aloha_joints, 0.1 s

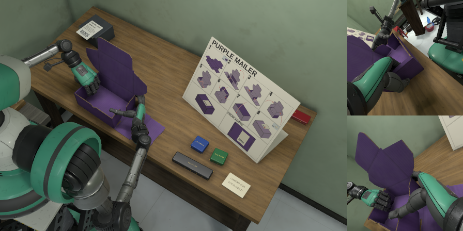R joints -6 14 -13 87 114 -28 -19, 462 -61 870, 22 97 -11, 97 -23 -3, 96, tips 28 -15 120, 20 111 119, 4 115 118, -12 121 113, -29 117 92. L joints 42 24 -44 62 80 -83 -91, 473 120 824, 0 0 -100, 32 95 0, 3, tips 16 -39 123, 20 -58 124, 5 -56 123, -12 -55 120, -27 -58 109. Torso joints 347. Base. Camera -241 -602 2103, 50 22 -84, 41 -91 0
[0.738, 0.413, -0.767, 1.089, 1.389, -1.454, -1.581, 0.03, 0.016, -0.039, 0.123, 0.020, -0.058, 0.124, 0.005, -0.056, 0.123, -0.012, -0.055, 0.120, -0.027, -0.058, 0.109, -0.099, 0.246, -0.222, 1.522, 1.992, -0.497, -0.340, 1.00, 0.028, -0.015, 0.120, 0.020, 0.111, 0.119, 0.004, 0.115, 0.118, -0.012, 0.121, 0.113, -0.029, 0.117, 0.092, 0.347, 0.000, 0.000, 0.000]

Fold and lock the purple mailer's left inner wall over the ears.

[0.732, 0.416, -0.768, 1.109, 1.385, -1.449, -1.568, 0.00, 0.014, -0.053, 0.117, 0.020, -0.051, 0.122, 0.005, -0.049, 0.119, -0.011, -0.053, 0.119, -0.027, -0.058, 0.109, -0.099, 0.215, -0.195, 1.493, 2.011, -0.532, -0.410, 1.00, 0.016, -0.010, 0.122, 0.020, 0.110, 0.120, 0.004, 0.114, 0.119, -0.012, 0.117, 0.115, -0.029, 0.114, 0.095, 0.346, 0.000, 0.000, 0.000]
